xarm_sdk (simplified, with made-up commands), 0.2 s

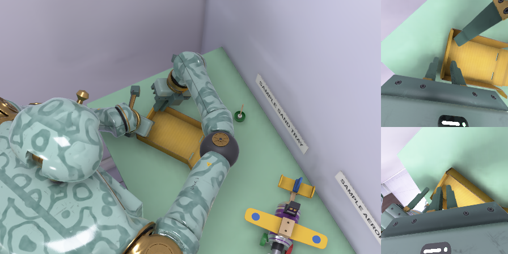R 437 103 71, -36 23 -90, 75 -50 -43, 10. L 369 115 55, 44 10 -89, 21 -98 0, 29. Base. Camera -59 -370 1383, 35 25 -90, 64 -77 3
right.set_servo_cartesian([436.6, 102.6, 71.1, -154.5, 0.3, 56.4])
right.set_gripper_position(80)
left.set_servo_cartesian([369.4, 114.7, 55.1, -179.8, -27.1, 12.0])
left.set_gripper_position(227)
base.move(0.0, 0.0, 0.0)

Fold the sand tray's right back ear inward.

right.set_servo_cartesian([441.1, 80.8, 75.8, -156.0, -0.1, 58.9])
right.set_gripper_position(116)
left.set_servo_cartesian([379.5, 112.3, 73.5, -180.1, -17.8, 11.1])
base.move(0.0, 0.1, 0.0)
